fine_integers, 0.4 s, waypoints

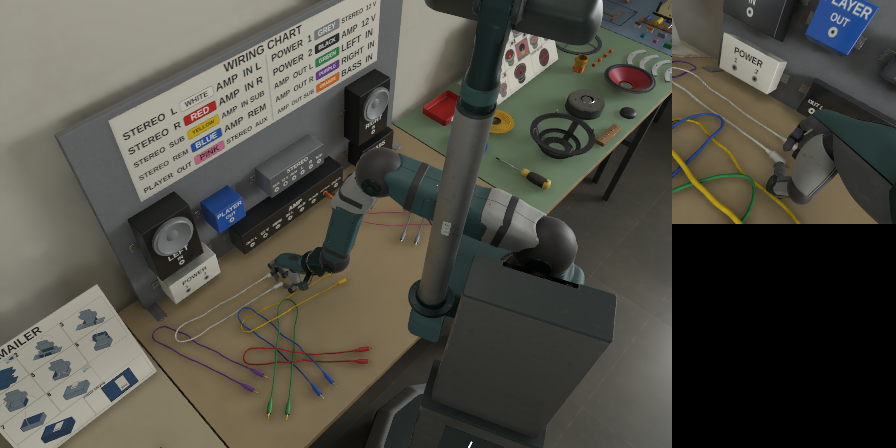R 65 593 21, -24 22 -95, 38 92 12, 11, tips 17 28 107, 18 65 108, 6 44 74. Base. Camera -682 121 1326, 59 24 -77, 37 -93 0
6478,59273,2094,-5294,-28036,-2544,1084,1746,2844,10673,1777,6505,10787,637,4352,7420,0,0,0

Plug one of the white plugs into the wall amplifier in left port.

6171,61024,-261,-5238,-27964,-2628,1097,1758,2914,10677,1792,6571,10754,636,4365,7371,6,1,4
